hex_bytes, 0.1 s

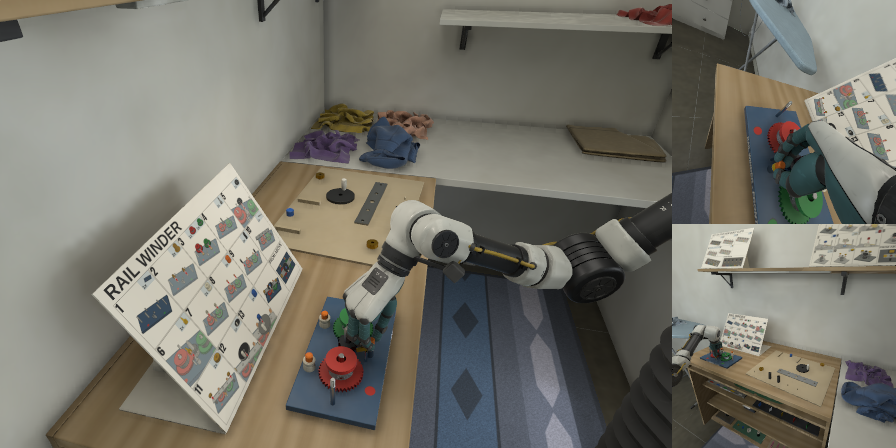R 68 583 528, 2 100 2, -79 3 -61, 7, tips 14 36 124, 23 58 125, 6 58 125, -10 43 56, -22 42 51. Base. Camera 642, 0 54 84, 100 0 0

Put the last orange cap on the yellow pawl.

800800800800800800DBB7FE7E980180C8147FF800816802800800800800800800800800800
